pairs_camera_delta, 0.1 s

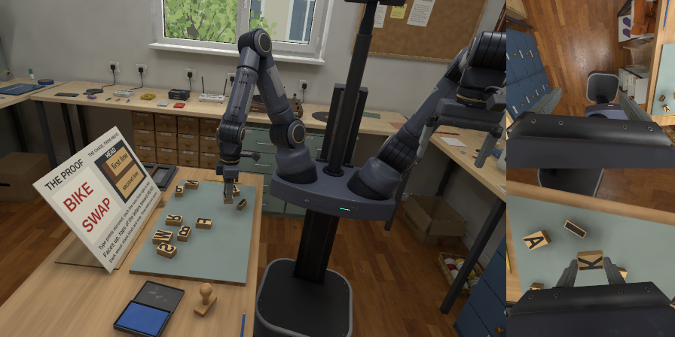R -88 84 1073, -9 89 45, 19 46 -87, 49. L 443 -27 692, -8 89 45, -96 -20 21, 110. Base. Camera 667, 8 -89 -45

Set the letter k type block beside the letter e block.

R: position x=-44 y=-20 z=+31 rotation rx=-1.1 ry=+11.9 rz=+6.1 grip=-3 | L: position x=-1 y=+0 z=-1
